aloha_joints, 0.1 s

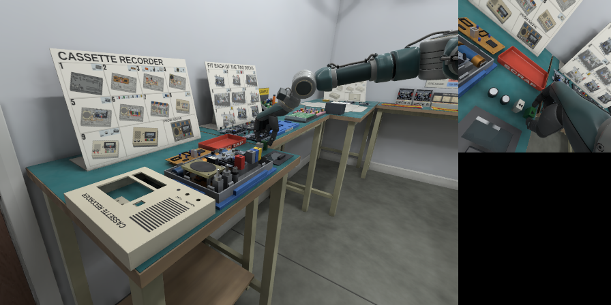R joints 110 71 -122 96 78 -42 28, 581 -359 32, 0 1 -100, 100 6 0, 14, tips 15 27 124, 15 67 125, 7 44 67, -9 40 58, -21 39 53. Torso joints 553. Base. Camera 180 279 253, 62 -70 -34, -74 -67 3
[1.913, 1.242, -2.132, 1.682, 1.362, -0.727, 0.497, 0.15, 0.015, 0.027, 0.124, 0.015, 0.067, 0.125, 0.007, 0.044, 0.067, -0.009, 0.040, 0.058, -0.021, 0.039, 0.053, 0.553, 0.000, 0.000, 0.000]

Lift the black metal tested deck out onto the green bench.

[1.926, 1.248, -2.124, 1.689, 1.369, -0.746, 0.491, 0.16, 0.015, 0.026, 0.124, 0.015, 0.067, 0.125, 0.007, 0.044, 0.069, -0.009, 0.041, 0.062, -0.021, 0.039, 0.056, 0.553, 0.000, 0.000, 0.000]
